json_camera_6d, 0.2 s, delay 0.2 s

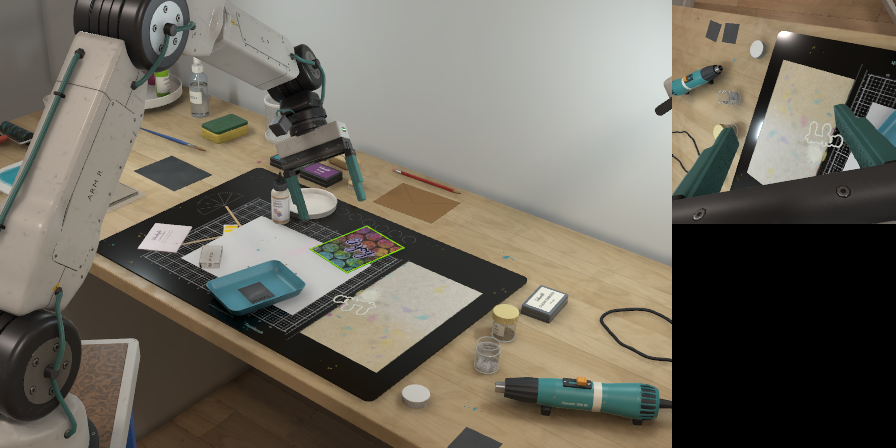R -7 -33 1615, 29 95 -9, -91 31 28, 90. Camera 981, 1 -87 -49
{"arm": {"position": [-0.007, -0.033, 1.615], "rotation": [-0.294, 0.002, -0.956, -0.910, 0.306, 0.281], "gripper": 0.090}}

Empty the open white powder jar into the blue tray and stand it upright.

{"arm": {"position": [0.085, 0.033, 1.579], "rotation": [0.056, -0.211, -0.976, -0.860, 0.487, -0.154], "gripper": 0.086}}
